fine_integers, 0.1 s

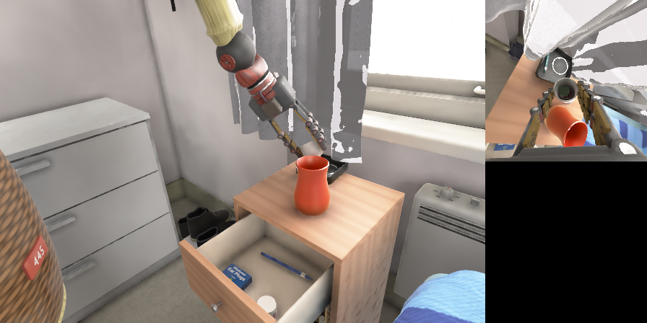R 721 230 712, 55 -11 -83, 70 -47 53, 51. Camera 427 -353 1011, 19 87 -46, 96 -25 -9
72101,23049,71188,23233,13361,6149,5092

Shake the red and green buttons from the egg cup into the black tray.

72364,23802,70184,21838,13034,5960,4212
